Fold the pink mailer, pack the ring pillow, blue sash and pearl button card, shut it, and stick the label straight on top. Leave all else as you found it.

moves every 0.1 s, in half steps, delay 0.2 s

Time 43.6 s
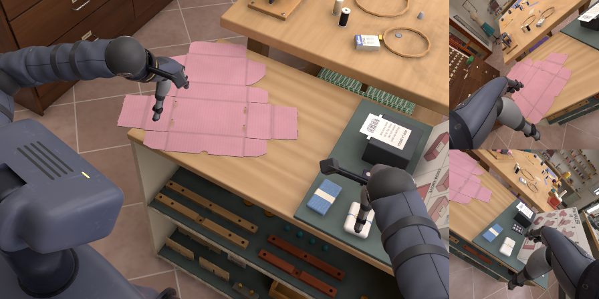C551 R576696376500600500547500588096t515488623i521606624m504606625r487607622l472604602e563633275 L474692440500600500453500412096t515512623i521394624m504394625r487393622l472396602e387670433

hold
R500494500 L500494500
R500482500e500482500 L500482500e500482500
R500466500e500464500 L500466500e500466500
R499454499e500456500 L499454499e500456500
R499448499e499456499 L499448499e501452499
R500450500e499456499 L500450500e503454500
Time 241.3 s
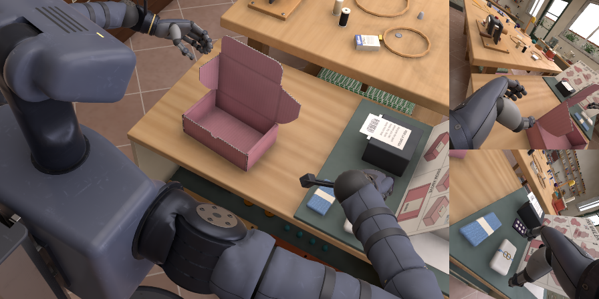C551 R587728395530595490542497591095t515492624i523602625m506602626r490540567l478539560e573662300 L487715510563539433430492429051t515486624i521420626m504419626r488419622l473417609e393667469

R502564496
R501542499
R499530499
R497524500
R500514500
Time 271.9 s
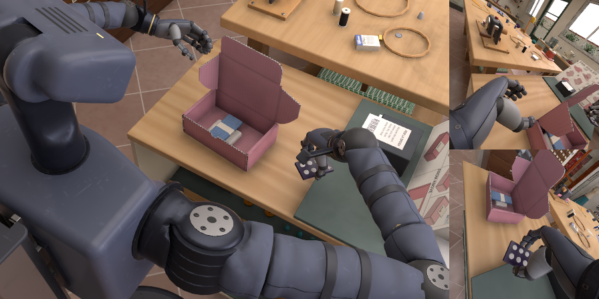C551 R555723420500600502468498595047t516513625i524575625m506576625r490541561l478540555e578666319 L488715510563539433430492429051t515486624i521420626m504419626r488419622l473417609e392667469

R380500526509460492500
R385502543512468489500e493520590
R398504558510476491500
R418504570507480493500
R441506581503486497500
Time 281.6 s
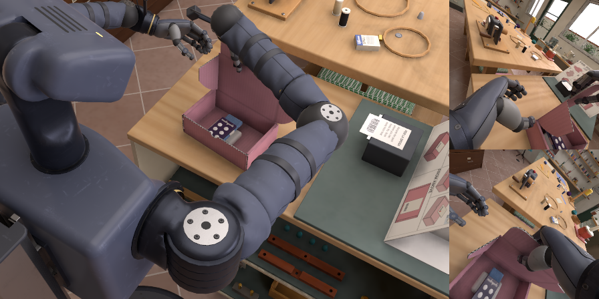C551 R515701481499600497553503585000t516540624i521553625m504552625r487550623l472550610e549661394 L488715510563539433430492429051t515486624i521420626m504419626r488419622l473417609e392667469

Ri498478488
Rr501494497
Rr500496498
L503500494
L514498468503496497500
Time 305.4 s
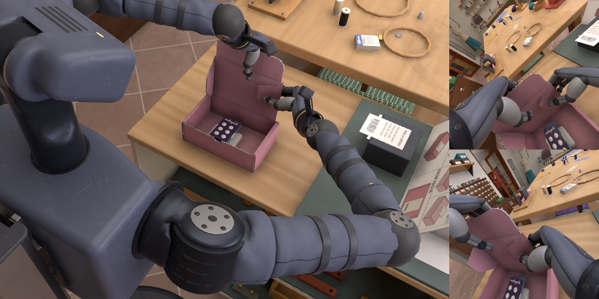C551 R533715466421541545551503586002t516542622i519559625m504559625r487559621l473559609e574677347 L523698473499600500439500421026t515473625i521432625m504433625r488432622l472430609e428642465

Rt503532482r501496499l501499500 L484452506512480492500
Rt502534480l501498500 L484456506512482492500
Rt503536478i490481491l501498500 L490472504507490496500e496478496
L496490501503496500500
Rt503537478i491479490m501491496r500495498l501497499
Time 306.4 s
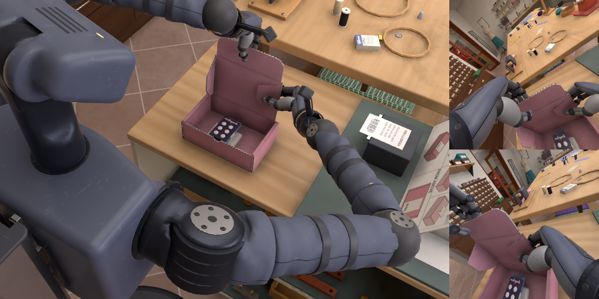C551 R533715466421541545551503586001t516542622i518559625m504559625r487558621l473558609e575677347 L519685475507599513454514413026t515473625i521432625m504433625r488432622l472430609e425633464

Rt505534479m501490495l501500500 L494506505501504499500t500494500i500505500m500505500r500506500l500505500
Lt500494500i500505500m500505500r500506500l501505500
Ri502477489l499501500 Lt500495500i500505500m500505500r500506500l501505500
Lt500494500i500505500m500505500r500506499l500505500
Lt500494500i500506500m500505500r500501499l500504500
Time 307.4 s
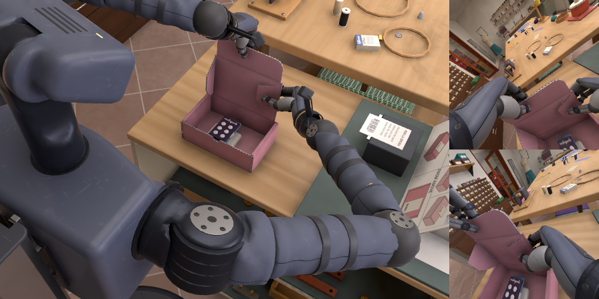C551 R532715466421541545551503586001t516542622i519559625m505558624r487558621l472558608e575677347 L518688478510598516448518417000t515461626i521445626m504445626r488442621l472442609e421636466

L481510471546500474500t503478491i499510496r500502499l501502500
L479514465555500466500m500506498l501502499e501522504
L479520468557500464500t502482492i499512495m501506497l501504499e514534503
L483530472557500464500e534550499
L484538477555498466500i499513495l501504499e548560494
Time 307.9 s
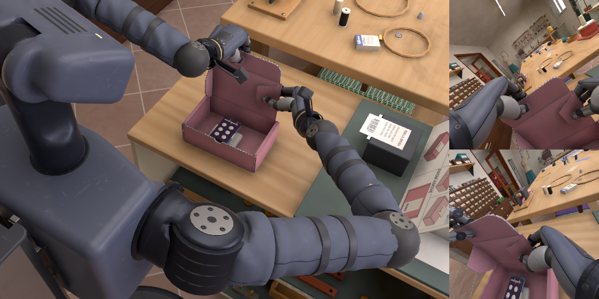C551 R532715465421541545551503586002t515542622i519558624m505559625r487559621l472559609e574677347 L515689473528584547455555429000t515457624i521444626m504444625r488443621l472441610e419638467

L487548480554500464500e546586494
L489556483552500466500e534616490
L492560488547500471500e516624488
L497554497536498478500t501484494l500503499e508606485
L499536501520498487500e501566489
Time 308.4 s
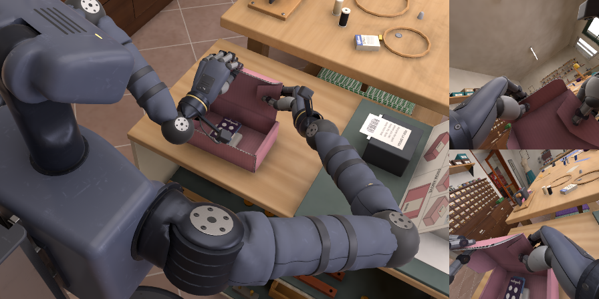C551 R533715466421541545551503586002t515542622i519559625m505559625r487559621l472559609e574677347 L511697468550533580482594472000t515456623i522444626m505444625r488443621l473443609e429663465

L500518503507500496500e499524496
L500506503
hold
hold
L504494507483498511500t501487495i499509496m500505498e476500509
L504480510468498521500t500496499i499503499m500502500e451502515
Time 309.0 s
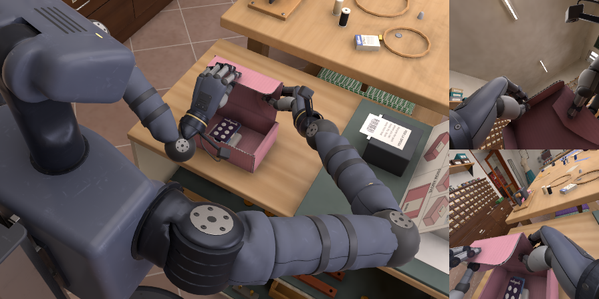C551 R533715466421541545551503586001t516542622i519559625m505559625r487558621l472559609e574677347 L511700467552522583488597481000t515457624i522444626m505444625r488443621l473445609e429671463

L504472510462500524500t500501500i500499500m500499500r500499500l500499500e445496517
L504472510462500524500t500502500i500498500m500498500r500497500l500498500e464480514
Ri501476488r500497499l501499500 L505472512462500524500t500503500i500497500m500496500r500496500l500496500e474466513
L505468509464500522500t500504500i500496500m500496500r500495500l500495500e483458511
L503454503465500521500t500512500i500490500m500490500r500490501l500492500
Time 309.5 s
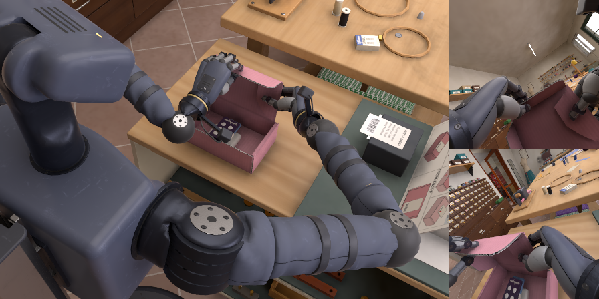C551 R533715466421541545551503586001t516543622i519559625m505559624r488558621l472558609e574677347 L512696469545550573474586457001t515459625i522443626m504442625r488442621l473444609e420669467

L501438501464500522500t500506500i500497500m500497500r500497501l499496500
L504438510461500525500t500512500i500492500m500491500r500491501l499490501
Re500500500 L510446520456500526500t500515500i499488500m500487500r500488500l500487501e499444501
L522458536451500529500i499489500m500489500r500489500l500487500
L529470544449500530500r500494500l500491500
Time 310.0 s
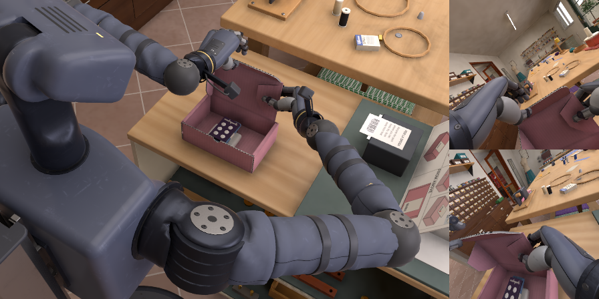C551 R533715466421541545551503586001t516542622i521559625m505559624r487558621l473558609e574677347 L513684470530581550457559431019t515469625i522435626m504434625r488434622l473435609e417657469

L525494539458502525500
L520516531470502517500l500498500
L517526528477500513500
L514528525480500513500
L508518515487500506500
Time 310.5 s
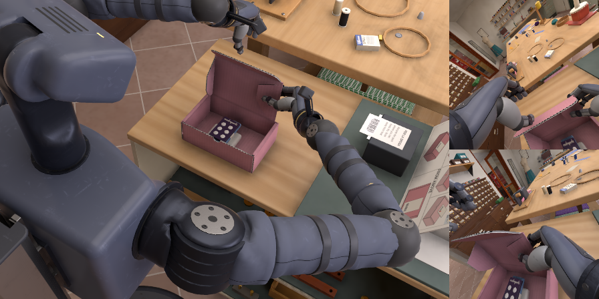C551 R533715466421541545551503586001t516542622i521559625m505559624r487558621l473558609e574677347 L518681479507599511447514416043t515482624i521424626m504423625r488423622l473421609e424650467

hold
hold
hold
L493520490500498503500
L488540481496496504500e499510501
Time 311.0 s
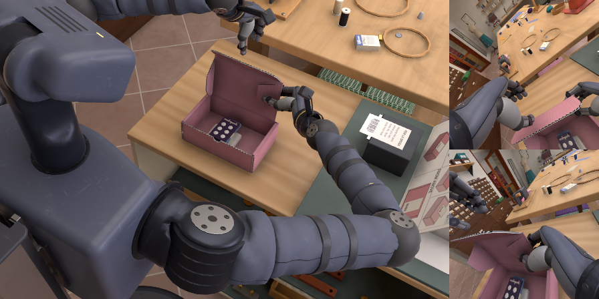C551 R532715466421541545551503586001t516542622i521559625m505559624r487558621l473558609e574677347 L520684481503600504447505415043t515482624i521424626m504423625r488423622l473421609e425650467

L488548481481496512500
L492550488467498520500
L499552496454498526500
L503550503449498530500t500502500
L501538504458500525500
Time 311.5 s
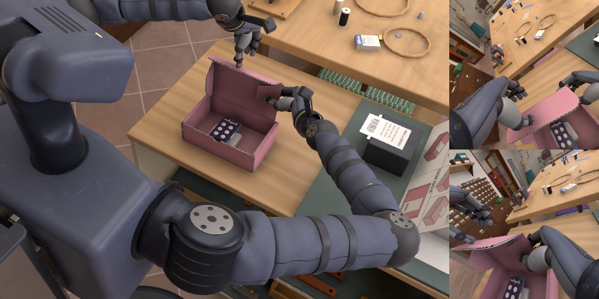C551 R532715465421541545551503586002t516542622i521559625m505559624r487558621l473558609e574677347 L517693477494599490449489415043t515482624i521424626m504423625r488423622l473421609e427653466

L498526504471502516500t501496500i500504500m500505500r500504500l500504500
L496516504481500512500i500504499m500501499r500505500l500505500
L494512503487500509500t501490499i500506499m500502499l500504500
L496510504488500508500t500484497i500508498m500503499
L495510507488500508500t499489498i500504499m500502500r500504500l500504500
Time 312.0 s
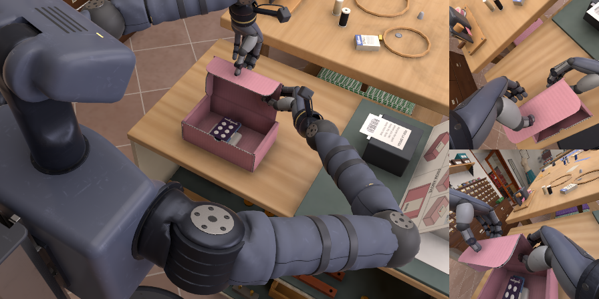C551 R532715466421541545551503586002t516542622i521558624m505559624r487559621l473558609e574677347 L516701477475587457456450425041t516483624i521427626m504426625r488426622l473424609e440656460

L498510507t499494499i500501500m500501500
L498508507
hold
Li500499500
hold
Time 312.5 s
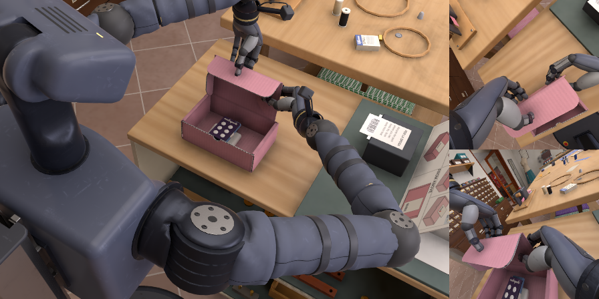C551 R532715466421541545551503586002t516542622i521559625m505559624r487558621l473558609e574677347 L516702477470581449459441430034t517479624i521432625m504428625r488431622l473429609e444656458

hold
hold
L498504504
hold
hold
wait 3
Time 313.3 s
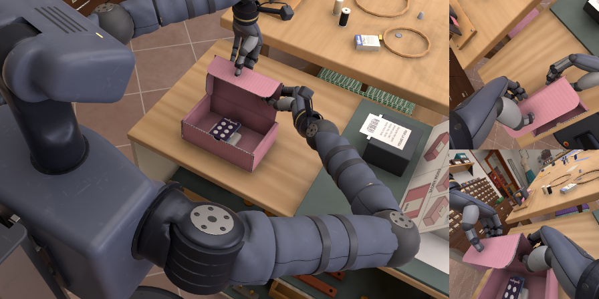C551 R532715466421541545551503586002t516542622i521559625m505559624r487558621l473558609e574677347 L516702477470581449459441430035t517479624i521431625m504427625r488431622l473429609e444656458

Rm499489495r501496499l499499500
hold
hold
Rm501491496l500499500
hold
hold
hold
Rm500490495l500498500
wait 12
Rl501499500
hold
hold
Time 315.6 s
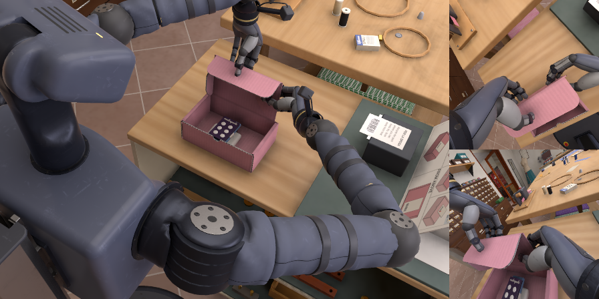C551 R532715466421541545551503586001t516542622i521559625m503558624r488558622l473557609e574677347 L516702477470581449459441430035t517479624i521431625m504427625r488431622l473429609e444656458

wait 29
Rt504534480m501491496r500497499l501498499
hold
hold
hold
hold
hold
R501500501t502523488i499484493m500494497r500498500
R503500503t500506498i500496499m500498499r500499500l500499500
R503500503499500501500t500499500i500501500m500501500r500501500l500501500
R504500502t500498500i501503500m500503500r500503500l500503500
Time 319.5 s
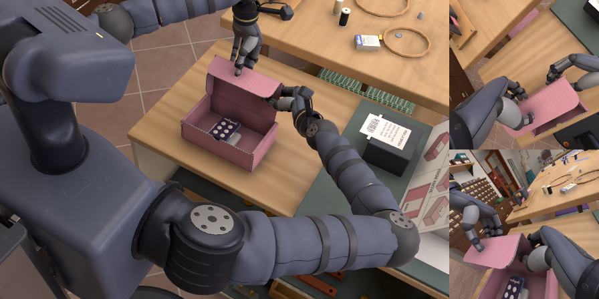C551 R532715466421541545551503586002t516542622i520559625m504559624r487558622l473557609e574677347 L516702477470581450459442430034t517478624i521431625m504427625r488431622l473429609e444656458

R503500503497500500500t500498500i500504500m500504500r500504500
R504500504t500494500i500505500m500505500r500507500l500508500
R504500504499500501500t499482501i500514501m500513501r500513500l500512501
Rt499476500i500514500m500514500l500518500e501494501
R503500503499500501500t499476499i500509500m500510500r500511500
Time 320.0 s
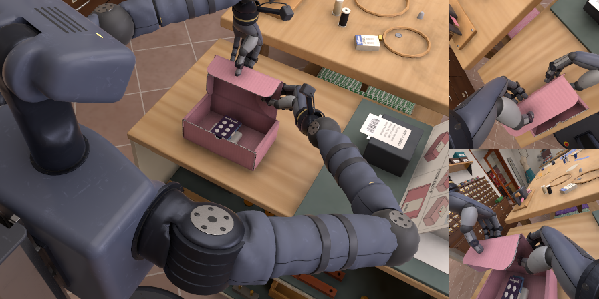C551 R533715466420541545551505586014t516535623i521564625m504564625r487564622l473563609e574677348 L516702477470581450459442430033t517477624i521431625m504427625r488431622l473429609e444656458

R503500503t500483499i500503500
R507500496t500490499
R512500489t500492499i500504500m500505500r500505500l500505500
R515500484t500501501
R518498484499498501500t500506502i500504500
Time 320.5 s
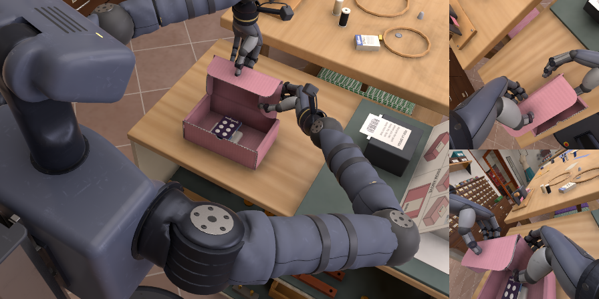C551 R535714466420541544551506586054t515507623i521576625m504576625r487577622l473579609e574677347 L516702477471581450459442430033t517478624i521430625m504427625r488431622l473429609e444657458

R534500477499488501500t500509502
R551500470499478499500
R552494468498472489500
R544484476497470479500t500503500i500496500m500496500r500495500l500496500
R533480486493468469500t500505500i500495500
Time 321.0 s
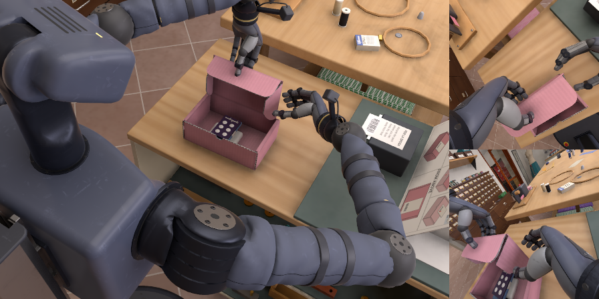C551 R544714459416542535541506591053t515513625i521580625m504581625r487581622l473583609e573684341 L516702477471581450459442430033t517478624i521430625m504427625r488431622l473429609e444657458

R527478491490468460500i500495500m500495500r500495500l500496500e511450533
R527478491491468457500t500505500m500497500l500497500
R527478491490472460500t501509499i500495500
R517486495493482474500t500502500i500499500
Rt501508498i500495499m500497500
